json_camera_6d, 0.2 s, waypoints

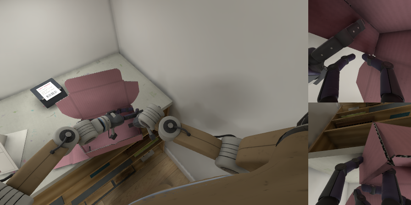R -71 92 725, -26 19 95, -89 34 -32, 4, tips 0 3 144, 0 24 145. L -95 34 693, 59 -29 75, -80 -16 58, 15, tips 0 14 144, 0 -18 147. Base. Head -27 52. Camera 655, 0 -62 -79
{"right": {"position": [-0.071, 0.092, 0.725], "rotation": [0.380, 0.921, -0.082, -0.887, 0.338, -0.315], "gripper": 0.004, "thumb": [0.000, 0.003, 0.144], "index": [0.000, 0.024, 0.145]}, "left": {"position": [-0.095, 0.034, 0.693], "rotation": [0.051, 0.943, 0.328, -0.802, -0.157, 0.576], "gripper": 0.015, "thumb": [0.000, 0.014, 0.144], "index": [0.000, -0.018, 0.147]}, "base": [0.000, 0.000, 0.000], "head": [-0.474, 0.905]}

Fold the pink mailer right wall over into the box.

{"right": {"position": [-0.072, 0.094, 0.728], "rotation": [0.383, 0.920, -0.084, -0.884, 0.339, -0.321], "gripper": 0.000, "thumb": [0.000, 0.010, 0.139], "index": [0.000, 0.012, 0.142]}, "left": {"position": [-0.095, 0.050, 0.708], "rotation": [0.046, 0.949, 0.313, -0.817, -0.144, 0.559], "gripper": 0.023, "thumb": [0.000, 0.022, 0.147], "index": [0.000, -0.018, 0.146]}, "base": [0.000, 0.000, 0.000], "head": [-0.474, 0.905]}
